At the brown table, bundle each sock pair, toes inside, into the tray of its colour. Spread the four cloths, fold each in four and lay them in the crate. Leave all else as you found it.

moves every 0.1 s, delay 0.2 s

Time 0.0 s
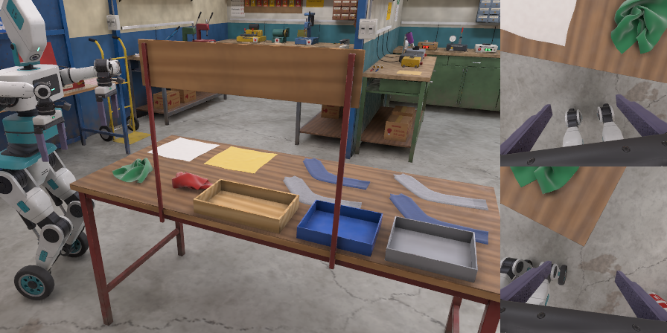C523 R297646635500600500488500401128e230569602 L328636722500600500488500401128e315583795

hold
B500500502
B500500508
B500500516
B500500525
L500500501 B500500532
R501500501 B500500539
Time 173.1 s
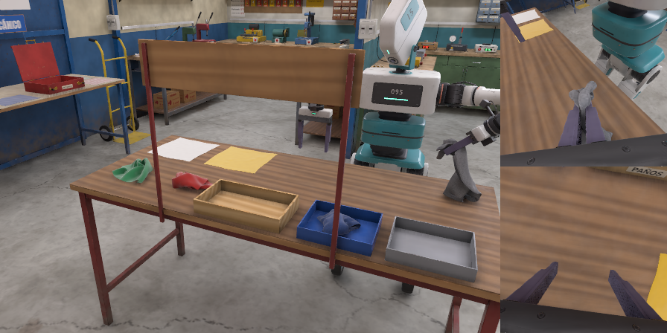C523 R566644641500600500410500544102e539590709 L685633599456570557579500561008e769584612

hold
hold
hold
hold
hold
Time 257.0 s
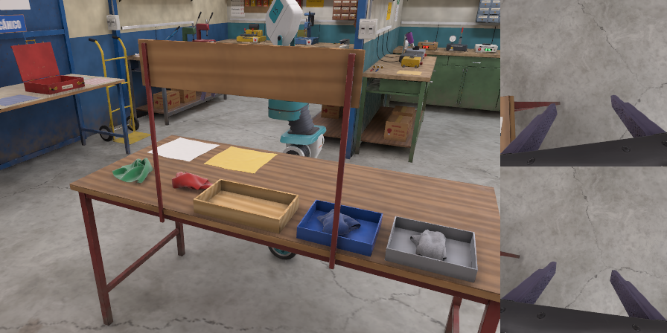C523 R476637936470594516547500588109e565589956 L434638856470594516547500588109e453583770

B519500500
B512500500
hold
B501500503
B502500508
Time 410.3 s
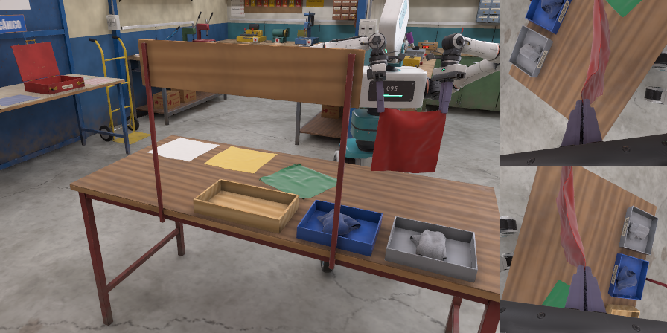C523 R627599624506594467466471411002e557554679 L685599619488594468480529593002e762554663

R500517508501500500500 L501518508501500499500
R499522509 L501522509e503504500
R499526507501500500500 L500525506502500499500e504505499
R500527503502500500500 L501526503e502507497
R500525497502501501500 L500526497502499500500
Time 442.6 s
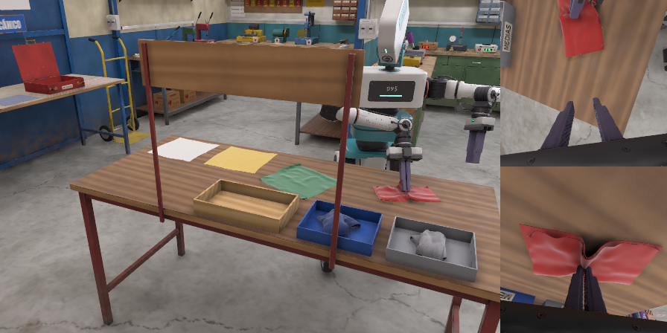C523 R654673601496582443600500493004e584603651 L717647607486594469505532594038e787593672

R500475500
R500475500
R500475499501501501500
R500475499
R501476500
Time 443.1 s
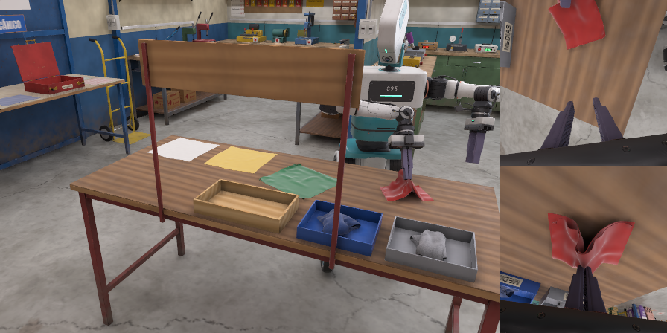C523 R654660601496582443600500492003e583596651 L717647607486594469505532594038e787593672

R500476500
R500475499
R500476500
R500478500
R500481500
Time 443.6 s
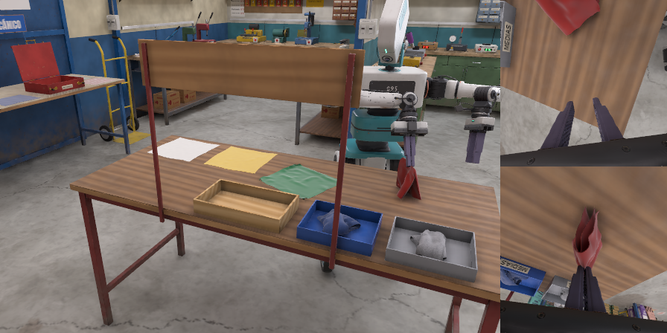C523 R654646601495583444600500492003e583589651 L717647607486594469505532594038e787593672

R500486499
R500491500
R500495500
hold
hold
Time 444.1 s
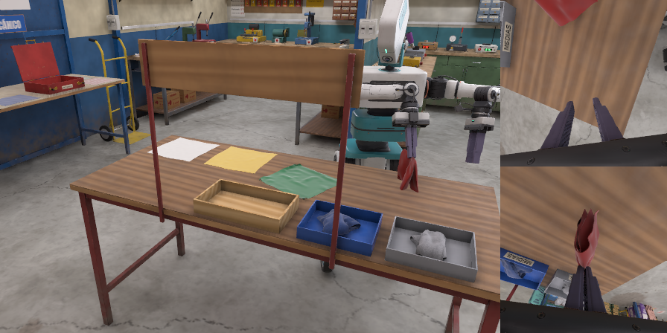C523 R654638601495583444600501492003e583585651 L717647607486594469505532594038e787593672

hold
hold
hold
hold
hold
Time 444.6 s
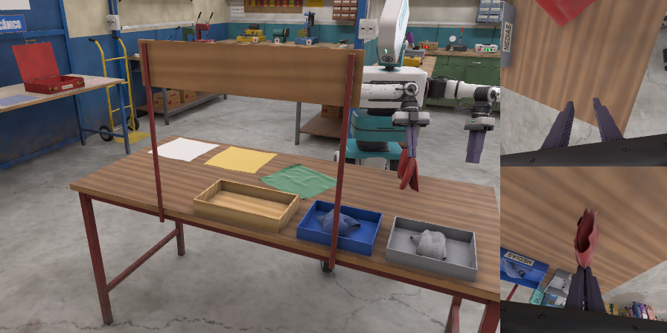C523 R654638601495582444600501492003e583585651 L717647607486594469505532594038e787593672

hold
hold
hold
hold
hold
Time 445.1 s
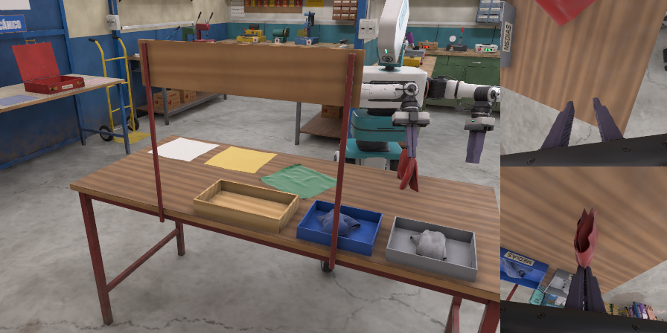C523 R654638601495582444600501492003e583585651 L717647607486594469505532594038e787593672

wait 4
R495499499
R488497498501501501500
R480495497501501502500
R473495496501502502500
R468494495501502503500
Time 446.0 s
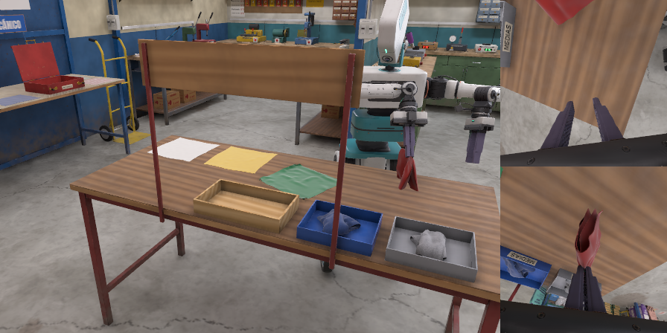C523 R650637600494583444600502491003e582584652 L717647607486594469505532594038e787593672

R464493494501503503500e479494509
R463494494501503503500e477493511
R462494494501503504500
R462494494501503504500
R463494494500503503500
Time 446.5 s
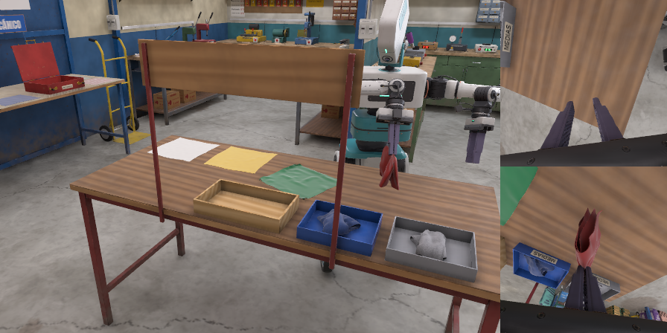C523 R632634598487583446599507487003e570582657 L717647607486594469505532594038e787593672

R463494494500503503500
R462494494501503504500
R462495494501503504500
R462496494501503504500
R462496494501503504500
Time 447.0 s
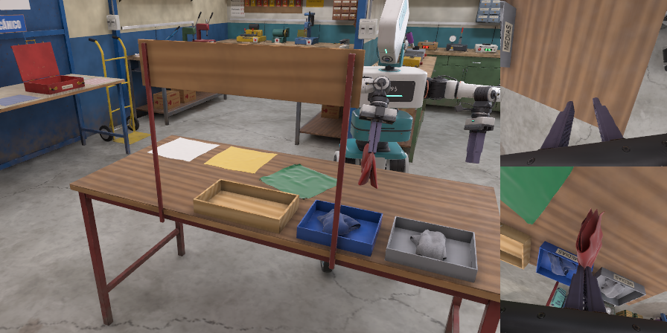C523 R611631595479583448597513482003e559581663 L717647607486594469505532594038e787593672

R463496494500503503500
R463497493500503503500
R462498493501502504500e487499512
R463498494501502504500e488498512
R463498494500503503500e489500511
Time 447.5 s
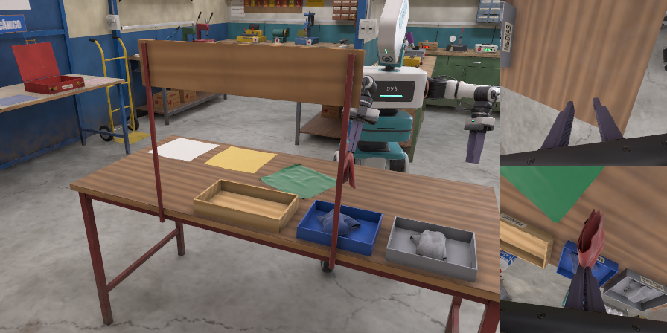C523 R590629591471582451595520477003e551582670 L717647607486594469505532594038e787593672

R462499494501503504500
R462500493501503504500
R462500492500503504500
R461500491500503505500
R461500490501503505500
